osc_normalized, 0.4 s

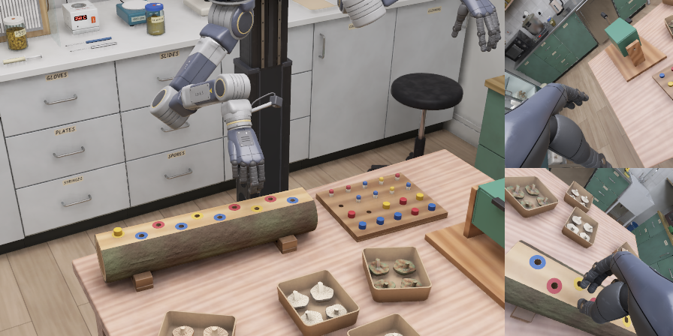R 520 -377 1017, 0 0 -100, 98 -19 0, 15, tips 15 32 125, 23 61 125, 6 62 125, -10 40 66, -22 39 60. L 458 319 1237, 0 0 -100, -100 0 0, 96, tips 15 12 123, 21 -106 124, 4 -106 125, -13 -107 122, -28 -104 102. Base. Camera 1801 -1053 1915, -76 40 -51, 47 88 -1

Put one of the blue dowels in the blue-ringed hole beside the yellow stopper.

[0.019, 0.586, -0.042, -0.010, 0.000, 0.282, 0.70, 0.000, 0.000, 0.000, 0.000, 0.000, 0.000, 0.000, 0.000, 0.000, 0.000, 0.000, 0.000, 0.000, 0.000, 0.000, 0.000, 0.000, 0.000, 0.000, 0.000, 0.000, -1.00, 0.000, 0.000, 0.000, 0.000, 0.000, 0.000, 0.000, 0.000, 0.000, 0.000, 0.000, 0.000, 0.000, 0.000, 0.000, 0.000, 0.000, 0.000]
